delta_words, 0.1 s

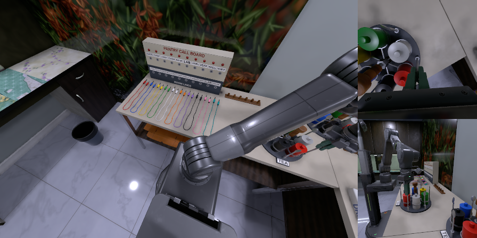R 704 567 222, 0 100 0, 62 0 -78, 5. Base. Camera 699, 0 82 57, 100 0 0

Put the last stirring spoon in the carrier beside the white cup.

R down 9 close 5 B500500500
